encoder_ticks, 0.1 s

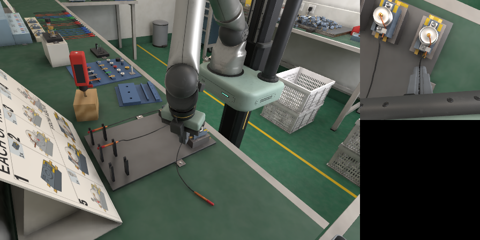R joints -13 43 24 102 -18 54 18, 441 244 55, -22 -12 -97, -47 89 0, 1. Torso joints 465. Base. Camera 772 632 503, -50 -63 -60, -82 57 8
1899,2532,2320,3210,1841,2664,2256,1,465,0,0,2048

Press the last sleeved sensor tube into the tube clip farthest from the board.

1903,2531,2320,3211,1847,2661,2260,0,465,0,0,2048
